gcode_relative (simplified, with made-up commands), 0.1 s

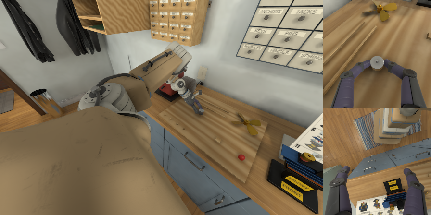R 295 -181 255, 0 0 -100, 0 100 0, 126, tips 0 -74 146, 0 74 147. L 498 428 32, 54 -46 -71, -65 -76 0, 27, tips 0 22 146, 0 -21 146. Base. Head 65 42. Camera 54 77 520, 31 67 -67, 91 -42 0

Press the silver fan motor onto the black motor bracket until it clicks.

T2 G91 G1 X0.0 Y0.0 Z0.0 A0.0 B0.0 C0.0 S10.3
T2 M100 (thumb) 0.0 -3.2 -2.1
T2 M100 (index) 0.0 4.8 -3.4
